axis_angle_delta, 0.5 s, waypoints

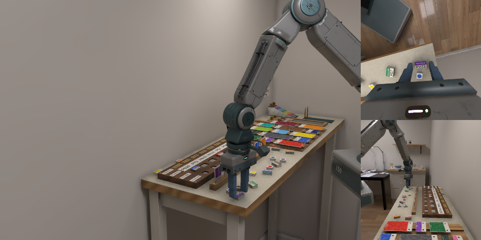R 509 5 4, -1 0 -100, 77 64 -1, 43. Base. Camera 756 1027 491, -8 -96 -25, -100 9 -2

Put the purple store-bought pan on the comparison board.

position: 0.0 0.0 -0.4; rotation: -0.01 -0.17 -0.99 0.5; gripper: 2.7
base: 0.0 0.0 0.0
